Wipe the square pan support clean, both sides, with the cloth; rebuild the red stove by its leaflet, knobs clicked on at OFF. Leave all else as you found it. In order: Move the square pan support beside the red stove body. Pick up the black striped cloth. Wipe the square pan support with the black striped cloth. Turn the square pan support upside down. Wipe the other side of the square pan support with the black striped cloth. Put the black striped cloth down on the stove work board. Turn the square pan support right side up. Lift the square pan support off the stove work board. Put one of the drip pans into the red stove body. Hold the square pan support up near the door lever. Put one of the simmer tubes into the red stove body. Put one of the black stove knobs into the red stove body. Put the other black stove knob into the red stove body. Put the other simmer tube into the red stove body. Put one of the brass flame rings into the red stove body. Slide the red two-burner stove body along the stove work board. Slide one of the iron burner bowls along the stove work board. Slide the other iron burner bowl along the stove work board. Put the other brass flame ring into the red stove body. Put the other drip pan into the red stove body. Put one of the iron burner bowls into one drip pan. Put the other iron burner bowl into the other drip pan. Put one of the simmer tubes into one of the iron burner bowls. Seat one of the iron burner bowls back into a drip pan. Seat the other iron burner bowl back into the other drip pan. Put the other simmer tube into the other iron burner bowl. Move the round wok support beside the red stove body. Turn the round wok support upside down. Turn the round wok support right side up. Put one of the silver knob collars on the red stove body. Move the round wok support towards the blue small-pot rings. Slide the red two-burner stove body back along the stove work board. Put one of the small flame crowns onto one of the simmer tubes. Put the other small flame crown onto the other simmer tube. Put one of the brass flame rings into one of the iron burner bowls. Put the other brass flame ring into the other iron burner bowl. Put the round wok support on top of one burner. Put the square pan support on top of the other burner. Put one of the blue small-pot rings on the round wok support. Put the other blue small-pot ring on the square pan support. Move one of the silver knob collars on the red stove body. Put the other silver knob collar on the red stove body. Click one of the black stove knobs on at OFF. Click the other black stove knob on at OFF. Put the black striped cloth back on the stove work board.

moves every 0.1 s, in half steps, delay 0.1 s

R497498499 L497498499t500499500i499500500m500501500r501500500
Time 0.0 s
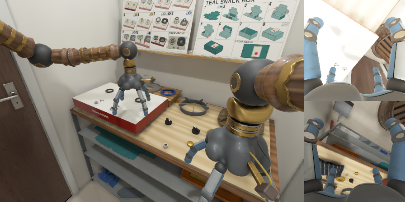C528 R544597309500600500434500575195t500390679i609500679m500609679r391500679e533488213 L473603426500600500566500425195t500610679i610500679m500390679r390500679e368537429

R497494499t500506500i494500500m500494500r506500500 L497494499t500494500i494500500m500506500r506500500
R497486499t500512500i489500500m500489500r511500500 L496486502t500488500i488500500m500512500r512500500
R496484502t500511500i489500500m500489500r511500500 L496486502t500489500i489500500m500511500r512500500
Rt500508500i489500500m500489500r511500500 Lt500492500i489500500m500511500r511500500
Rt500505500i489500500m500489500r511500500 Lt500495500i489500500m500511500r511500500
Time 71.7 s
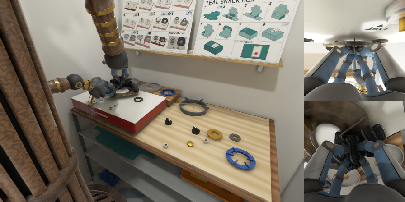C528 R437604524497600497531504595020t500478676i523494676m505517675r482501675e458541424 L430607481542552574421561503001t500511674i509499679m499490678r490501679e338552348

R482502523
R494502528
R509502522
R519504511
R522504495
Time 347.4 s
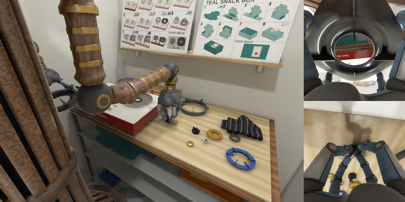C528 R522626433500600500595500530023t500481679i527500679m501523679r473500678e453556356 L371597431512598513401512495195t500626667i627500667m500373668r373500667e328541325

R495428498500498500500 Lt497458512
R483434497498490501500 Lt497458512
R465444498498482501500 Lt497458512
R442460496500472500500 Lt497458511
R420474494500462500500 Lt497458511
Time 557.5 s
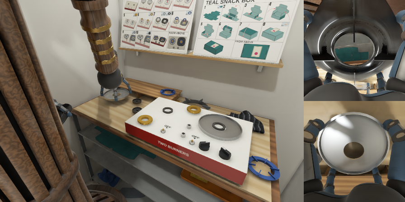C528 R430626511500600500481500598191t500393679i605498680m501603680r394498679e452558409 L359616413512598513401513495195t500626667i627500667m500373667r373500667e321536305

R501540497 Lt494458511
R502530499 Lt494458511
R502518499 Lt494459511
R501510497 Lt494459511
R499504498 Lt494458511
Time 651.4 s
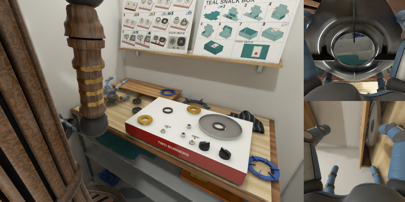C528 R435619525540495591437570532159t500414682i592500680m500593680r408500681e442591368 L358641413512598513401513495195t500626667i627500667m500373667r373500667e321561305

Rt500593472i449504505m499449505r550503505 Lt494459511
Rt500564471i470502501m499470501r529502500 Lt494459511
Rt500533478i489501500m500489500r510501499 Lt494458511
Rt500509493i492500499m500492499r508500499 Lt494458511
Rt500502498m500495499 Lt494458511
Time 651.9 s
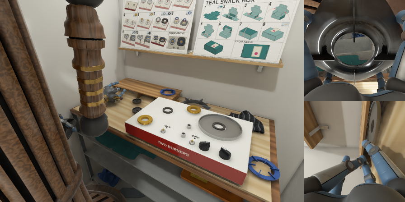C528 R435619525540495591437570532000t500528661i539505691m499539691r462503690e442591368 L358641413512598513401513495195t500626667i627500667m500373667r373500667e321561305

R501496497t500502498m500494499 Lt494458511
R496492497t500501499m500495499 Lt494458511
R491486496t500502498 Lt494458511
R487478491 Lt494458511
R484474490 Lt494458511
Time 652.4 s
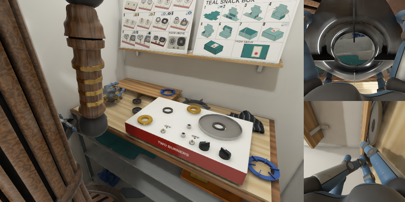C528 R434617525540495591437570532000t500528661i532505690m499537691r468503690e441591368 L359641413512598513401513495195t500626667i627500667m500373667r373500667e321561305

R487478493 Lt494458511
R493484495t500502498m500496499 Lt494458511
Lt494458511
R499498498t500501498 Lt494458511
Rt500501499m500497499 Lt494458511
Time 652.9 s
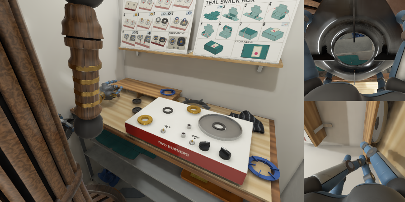C528 R431613523541495591437571532000t500528660i532505690m499536690r468503690e438590365 L358641413512598513401513495195t500626667i627500667m500373667r373500667e321561305

Rt500500499 Lt494458511
Rt500497502i502500500m500500499r498500500 Lt494459511
Rt500471519i518499502m500517502r481499502 Lt494459511
Rt500434530i546497500m501544500r453498500 Lt494458511
Rt500401523i563496493m501564492r435497493 Lt494458511
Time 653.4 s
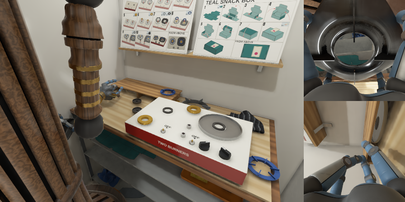C528 R431613524540495591437571532015t500510673i542504691m499544691r458503691e438590365 L358641413512598513401513495195t500626667i627500667m500373667r373500667e321561305

Rt500394499i559496487m501558487r441498487 Lt494458511
Lt494458511
Rt500466489m500516493 Lt494458511
Ri507500497 Lt494458511
Lt494458511
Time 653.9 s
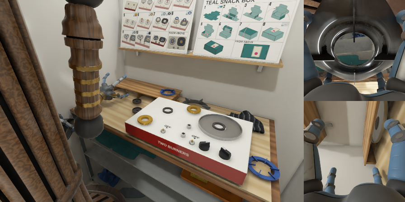C528 R431613524540495591437570532195t500391680i608500679m500609679r392501679e438590365 L358641413512598513401513495195t500626667i627500667m500373667r373500667e321561305

R501498502500498500500m500501500 Lt494458511
R501498506498492501500 Lt494458511
R499498516498486501500 Lt494458511
R500498527496476502500 Lt494458511
R500498536496468500500 Lt494458511
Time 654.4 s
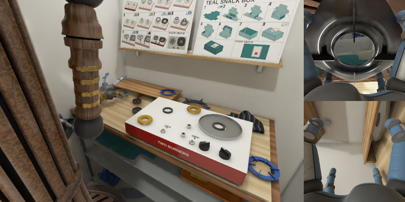C528 R430613526533496594434571526195t500390679i609500679m500610679r390501679e439590365 L358641413512598513401513495195t500626667i627500667m500373667r373500667e321561305

R501500538496468500500 Lt494458511
R504498538496474502500 Lt494458511
R508500538496482502500 Lt494458511
R511500535498490501500 Lt494459511
R513500529 Lt494459511
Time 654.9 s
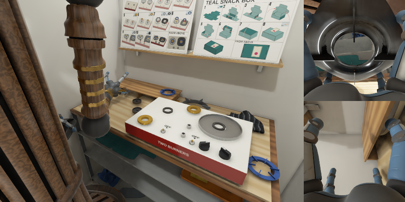C528 R430613537511500599430570508195t500390679i609500679m500610679r390501679e444591367 L359641413512598513401513495195t500626667i627500667m500373667r373500667e321561305

R513500525 Lt494458511
R512500523 Lt494458511
R510498520 Lt494458511
R508500512 Lt494458511
R505500506 Lt494458511
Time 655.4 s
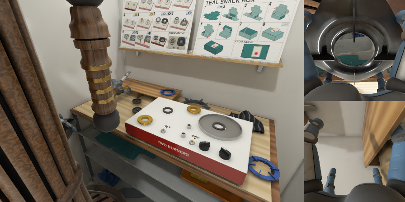C528 R433614544511500599429570508195t500390679i609500679m500610679r390501679e452591376 L359641413512598513401513495195t500626667i627500667m500373667r373500667e321561305

R502500504496500500500 Lt494458511
R502502504490500503500 Lt494458511
R504506507487500505500 Lt494458511m501566512
R502508508487500505500 Lt494458511
R501506506489500505500 Lt494458511
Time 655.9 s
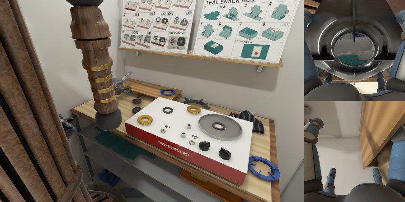C528 R434615546511507599428569502195t500390679i608499679m500610679r390501679e454591378 L359641413512598513401513495195t500626667i627500667m500373667r373500667e321561305

R499504503493498504500 Lt494459511
Ri504503499 Lt494459511
R499502498499500503500i505504498 Lt494458511
Ri506505498 Lt494458511
Lt494458511
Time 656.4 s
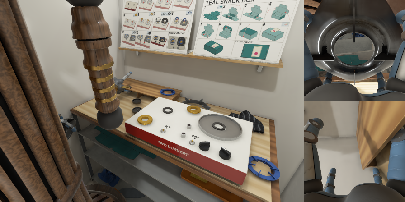C528 R434616547510512599427569499195t500390679i606497680m500610679r390501679e455591379 L359641413512598513401513495195t500626667i627500667m500373667r373500667e321561305

Ri507506497 Lt494458511
Ri507506497 Lt494459511
Ri508507497 Lt494459511
Ri509507497 Lt494458511
Lt494458511
Ri509507496 Lt494458511
Ri509507496 Lt494458511
Lt494459511
Ri510507495 Lt494459511
Lt494458511
R500506496i511508495 Lt494458511
R499508494 Lt494458511
R495508491i512508495 Lt494458511
R495508489 Lt494459511
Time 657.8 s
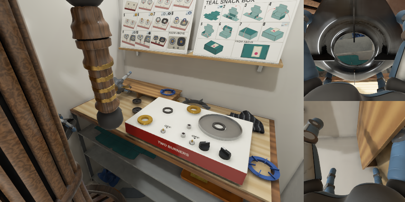C528 R434616547510512599428569499195t500390679i607499680m500610679r390501679e455591379 L359641413512598513401513495195t500626667i627500667m500373667r373500667e321561305

R494508488 Lt494459511
R494508488i513509494 Lt494458511
R494506488 Lt494458511
R495506489i514510494 Lt494458511
Lt494458511
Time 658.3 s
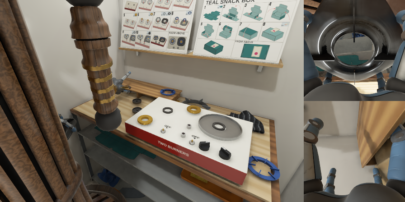C528 R433616546509511599429570499195t500390679i608498680m500610679r390501679e454591377 L359641413512598513401513495195t500626667i627500667m500373667r373500667e321561305

Lt494459511
Ri513511493 Lt494459511
Ri513511493 Lt494458511
Ri514511493 Lt494458511
Ri514511493 Lt494458511
Ri515512493 Lt494458511
R498508492 Lt494458511
R497508490 Lt494459511
R497508490 Lt494459511
R497508490 Lt494458511
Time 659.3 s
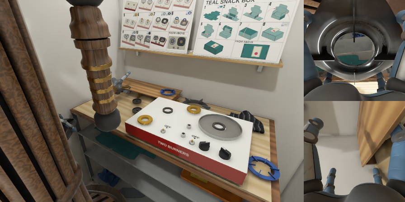C528 R432615545509511599429570499195t500390679i609499679m500610679r390501679e453591376 L359641413512598513401513495195t500626667i627500667m500373667r373500667e321561305

R497508490i515512493 Lt494458511
Lt494458511
Lt494458511
Lt494458511
Lt494459511
Lt494459511
Ri515512492 Lt494458511
Lt494458511
R498506492501502506500 Lt494458511
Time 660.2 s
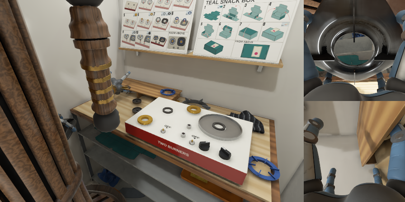C528 R432615545509511599429570499195t500390679i610500679m500610679r390501679e452591376 L359641413512598513401513495195t500626667i627500667m500373667r373500667e321561305

R498502492507502505500 Lt494458511
R500498491511504503500 Lt494459511
R499496489513502503500i513509492 Lt494459511
R500496491511502503500i511506493 Lt494458511
R501498493508502503500i509506494 Lt494458511
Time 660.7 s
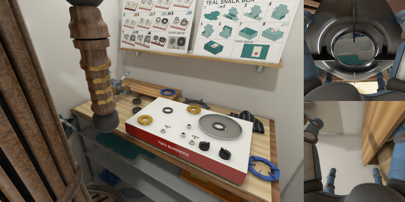C528 R432614544510502600430572505195t500390679i614506677m500610679r390501679e452591375 L358641413512598513401513495195t500626667i627500667m500373667r373500667e321561305

Ri508505496 Lt494458511
R500502496i506504497 Lt494458511
Ri504502498 Lt494458511
R497502495i503501499 Lt494459511
R497502490i502500500 Lt494459511
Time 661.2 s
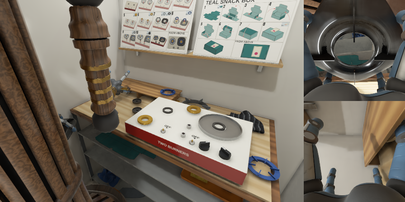C528 R432613543510500599431572507195t500390679i616508675m500610679r390501679e452591375 L359641413512598513401513495195t500626667i627500667m500373667r373500667e321561305

R496502484i501500501 Lt494458511
R492502475i500499501 Lt494458511
R490500467499502503500i499498501 Lt494458511
R494500467499506503500i499497500e463498467 Lt494458511
R501504470499510503500t500505500i493496501m500495500r505499500 Lt494459511
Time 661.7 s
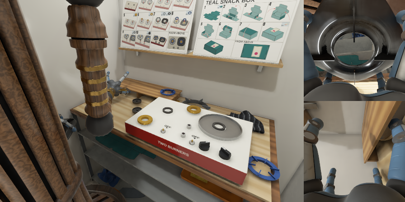C528 R431613538511501599430571507195t500390679i614504678m500610679r390501679e447591370 L359641413512598513401513495195t500626667i627500667m500373667r373500667e321561305

R511506477499518503500t500510500i487497501m500490500r511499500 Lt494459511
R515506481498524501500t500511500i487498501m500488500r512500500 Lt494458511
R521508485498528501500t500509500i488499500m500489500r512500500 Lt494458511
R522510486498528501500t500507500i489499500m500489500r512500500 Lt494458511
R522510486496526502500t500505500i489500500m500489500r511500500 Lt494458511
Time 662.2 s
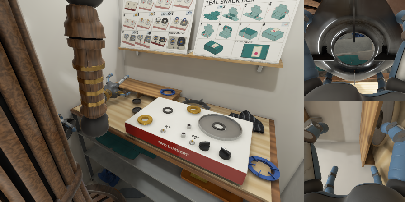C528 R434615533530502595432570520172t500404679i596500679m500595679r406500679e443591368 L358641413512598513401513495195t500626667i627500667m500373667r373500667e321561305

R522508486496526502500t500505500i496500500m500496500r505500500 Lt494459511
R522510486496526502500t500506500i496500500m500496500r504500500 Lt494459511
R519510488496524500500t500505500i500500499m500500499r501500500e569494568 Lt494458511
R514506493497518499500t500505501i485500501m500485501r515500501e551492555 Lt494458511
R509500495498510501500t500498500i499500500m500499500r501500500e526494534 Lt494458511
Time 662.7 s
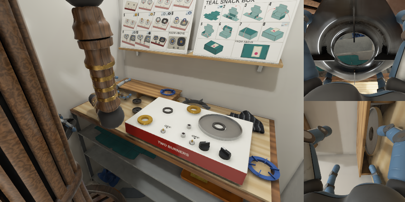C528 R441619529551505586437571533155t500412679i588500679m500586679r415500679e456591380 L359641413512598513401513495195t500626667i627500667m500373667r373500667e321561305

R503498496t500502499i499500500m500501500 Lt494458511
R503496496500502500500t500502499m500505499 Lt494459511
Lt494459511
Lt494458511
R503500501 Lt494458511
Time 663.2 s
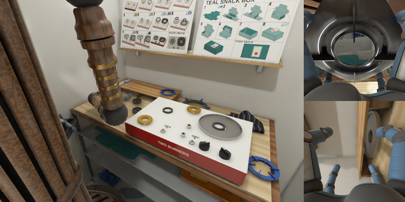C528 R441619529553505584438571535150t500415679i584500679m500585679r416500679e459590385 L358641413512598513401513495195t500626667i627500667m500373667r373500667e321561305

R504500503496500502500 Lt494458511
R508500507493500504500 Lt494458511
R514500513490500507500 Lt494458511
R519502520487498509500 Lt494459511
R523504522485498510500 Lt494459511
